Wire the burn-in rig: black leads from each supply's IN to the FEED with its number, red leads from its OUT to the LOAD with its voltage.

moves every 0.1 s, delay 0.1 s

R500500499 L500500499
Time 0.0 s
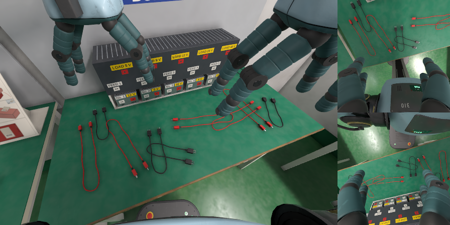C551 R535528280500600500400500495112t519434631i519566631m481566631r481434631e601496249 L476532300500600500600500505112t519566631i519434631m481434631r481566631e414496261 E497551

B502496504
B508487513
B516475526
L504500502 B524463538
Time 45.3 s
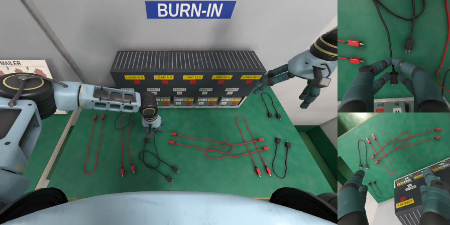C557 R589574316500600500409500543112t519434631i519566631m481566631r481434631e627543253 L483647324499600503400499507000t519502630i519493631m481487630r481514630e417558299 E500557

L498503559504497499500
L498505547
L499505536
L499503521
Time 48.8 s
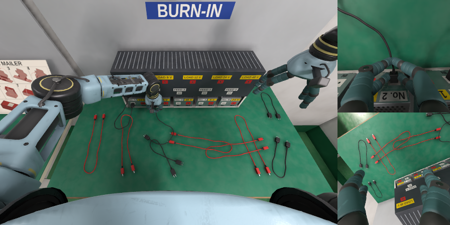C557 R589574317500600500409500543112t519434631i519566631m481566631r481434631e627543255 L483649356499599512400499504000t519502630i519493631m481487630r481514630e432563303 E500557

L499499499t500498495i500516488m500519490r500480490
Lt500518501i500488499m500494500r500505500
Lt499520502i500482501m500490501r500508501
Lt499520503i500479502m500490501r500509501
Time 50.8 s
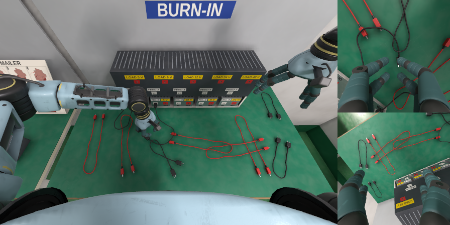C557 R589574316499600500409500542112t519434631i519566631m481566631r481434631e627543253 L478639314507600496438501422013t519514631i519484631m481485631r481515631e407556294 E500557

L496534478497478495500t500495500i500506500m500505500r500495500
L497531488t500495500i500506500m500505500r500495500
L498526494t500495500i500506500m500505500r500495500
L499520498500498500500i500505500m500505500r500495500
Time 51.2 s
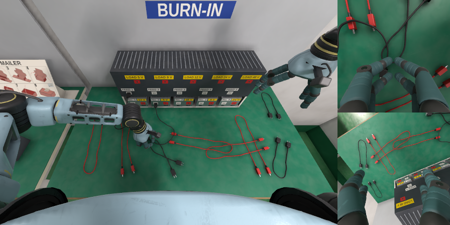C557 R589574316500600500409500543112t519434631i519566631m481566631r481434631e627543254 L477650306514599495464500407001t519508631i519491631m481491631r481509631e403563290 E500557

L501515498t500489494i500518490m500517491r500483491
L509510495t500481489i500528482m500527483r500473483e511505506
L518506492t500488494i500519490m500517491r500482491
L527503489t500496498i500508496m500506497r500494497
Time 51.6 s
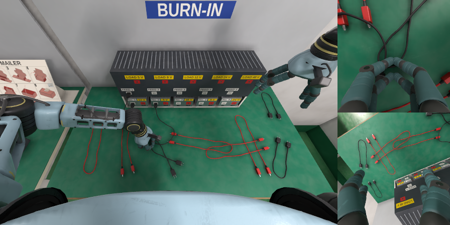C557 R589574316500600500409500543112t519434631i519566631m481566631r481434631e627543253 L478656305514599495466500406000t519504630i519494631m481495631r481505631e404566290 E500557

L531501488t500498499i500504498m500503498r500497498
L533500487t500482489i500528481m500527482r500473482
L532500487t500468475i500545456m500544457r500457457
L529500488t500462463i500549436m500548438r500453438
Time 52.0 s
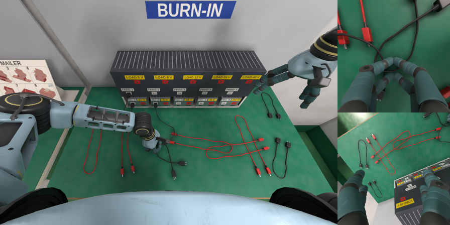C557 R589574316500600500409500543112t519434631i519566631m481566631r481434631e627543254 L487657301514599495466500406000t519505630i519494631m481494630r481505630e411569294 E500557

L524499490500500499500t500463465i500548438m500547440r500453440
L515495494t500472478i500542458m500540460r500459460
L507491497t500496496i500516488m500514489r500486489e505495504
L501485498t500515503i500490500m500488501r500512501
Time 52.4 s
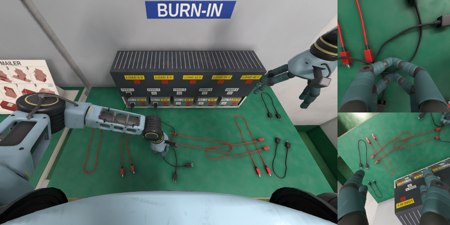C557 R589574316500600500409500543112t519434631i519566631m481566631r481434631e627543253 L495657298514599495466500406000t519502628i519494631m481496630r481504630e418571296 E500557

L499479499t500516502i500487500m500485501r500515501
L499474498t500513503i500487502
L499473499
L499480499
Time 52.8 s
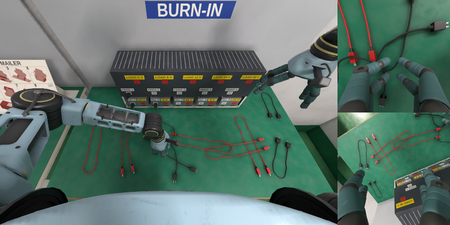C557 R589574316500600500409500542112t519434631i519566631m481566631r481434631e627543253 L496651298515599495466500406017t519517631i519484630m481484631r481516631e417568297 E500557

Lt500501500
L499496499
hold
hold
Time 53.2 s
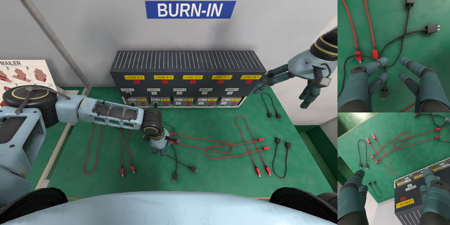C557 R589574316500600500409500543112t519434631i519566631m481566631r481434631e627543254 L496646298515599495466500406022t519519631i519481631m481480631r481520631e416566297 E500557

L499491500t500503500i500496500m500497500r500503500
L497484501
L494481503i500497500
L491483506
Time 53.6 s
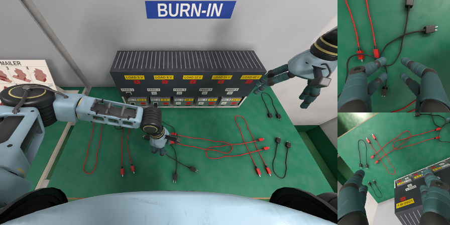C557 R589574316500600500409500542112t519434631i519566631m481566631r481434631e627543253 L496643298515599495466500406028t519522631i519478631m481478631r481522631e415565297 E500557

L486490509500501501500
L481496513501503502500
L476503517502506504500
L473509519503508507500e495493499
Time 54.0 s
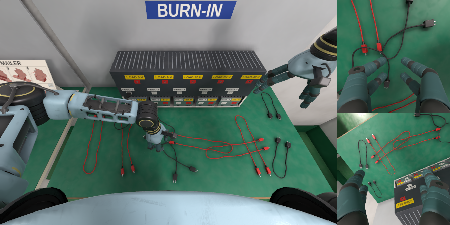C557 R589574316500600500409500543112t519434631i519566631m481566631r481434631e627543254 L491640302513599495464500407029t519522631i519477631m481478631r481523631e412562296 E500557

L470515521504510508500e498494500
L470519522504511509500
L475519518504510508500
L482518513503508506500
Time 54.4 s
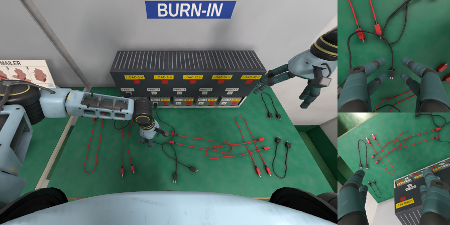C557 R589574316500600500409500543112t519434631i519566631m481566631r481434631e627543253 L482645309504600498454500411029t519522631i519477631m481478631r481523631e410560296 E500557

L489512506
hold
hold
hold
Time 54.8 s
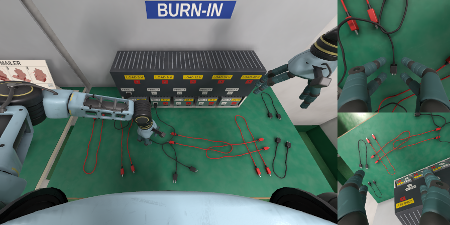C557 R589574316500600500409500543112t519434631i519566631m481566631r481434631e627543253 L478649312500600500449500414029t519522631i519477631m481478631r481523631e411561296 E500557

L499500499
hold
L499503499
L499508499
L499515499
L499520500
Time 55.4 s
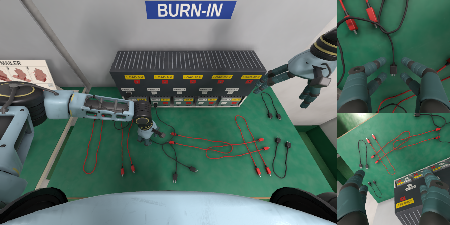C557 R589574316500600500409500543112t519434631i519566631m481566631r481434631e627543253 L478650312500600500449500414029t519522631i519477631m481478631r481523631e411562296 E500557

L499520499
L499517499
L499512499
L499507499
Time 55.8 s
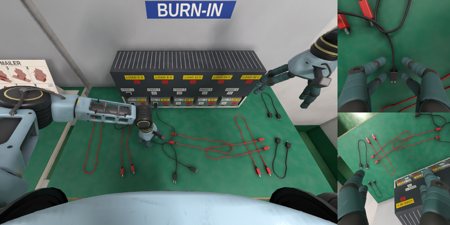C557 R589574316500600500409500543112t519434631i519566631m481566631r481434631e627543253 L478656312500600500449500414029t519522631i519477631m481478631r481523631e412565295 E500557

hold
L499501499
hold
Lt500495500i500505500m500504500r500495500
hold
Lt500495500m500504500
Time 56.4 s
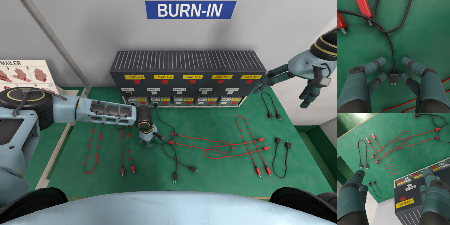C557 R589574316500600500409500543112t519434631i519566631m481566631r481434631e627543253 L478658312500600500449500414028t519521631i519478631m481478631r481522631e413566295 E500557

L499501499t500495500i500506500m500504500r500495500
Lt500495500i500506499m500504500r500495500
Lt500495500i500507499m500504500r500495500
Lt500495500i500507499m500499500r500501500
